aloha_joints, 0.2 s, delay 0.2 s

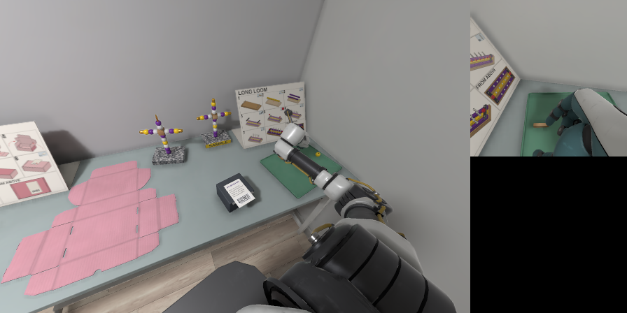R joints 4 58 89 9 -79 128, 432 -682 116, 51 -23 -83, -38 -93 2, 23, tips 15 20 125, 15 73 126, 7 43 74, -10 40 66, -22 39 59. Torso joints 305. Base. Head -35 41. Camera 91 -55 628, 57 -43 -70, -58 -81 4
[0.065, 1.018, 1.561, 0.162, -1.376, 2.242, 0.24, 0.015, 0.020, 0.125, 0.015, 0.073, 0.126, 0.007, 0.043, 0.074, -0.010, 0.040, 0.066, -0.022, 0.039, 0.059, 0.305, 0.000, 0.000, 0.000, -0.619, 0.721]

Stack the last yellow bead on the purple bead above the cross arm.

[0.050, 1.048, 1.309, 0.185, -1.267, 2.361, 0.24, 0.015, 0.020, 0.125, 0.015, 0.073, 0.126, 0.007, 0.043, 0.074, -0.010, 0.040, 0.066, -0.022, 0.039, 0.059, 0.305, 0.000, 0.000, 0.000, -0.621, 0.722]
